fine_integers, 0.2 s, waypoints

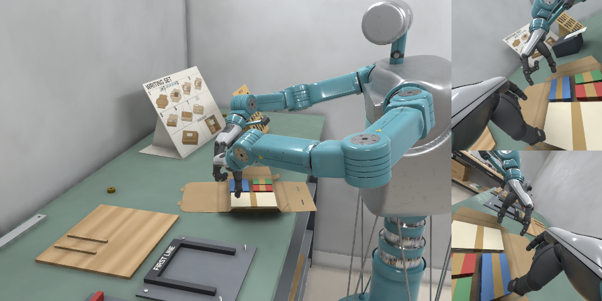R 567 138 65, -5 26 -96, 49 85 20, 49, tips 16 3 124, 15 90 125, 6 44 74. L 544 259 65, 5 -26 -96, -77 61 -21, 49, tips 15 -3 124, 15 -91 125, 6 -44 74. Base. Camera 336 1349 583, 18 -92 -35, -98 -19 -1
56715,13846,6506,-7581,-29123,-3652,4907,1565,303,12444,1528,9031,12542,608,4389,7433,54415,25885,6496,13042,-27609,3979,4902,1518,-318,12437,1524,-9071,12500,615,-4369,7405,0,0,0

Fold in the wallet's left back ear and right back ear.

60167,13614,6133,-7798,-28773,-3789,4922,1544,285,12458,1531,9026,12545,609,4390,7444,57527,27346,6165,13153,-27170,4175,4888,1537,-300,12446,1528,-9066,12503,617,-4370,7417,-2,19,-1
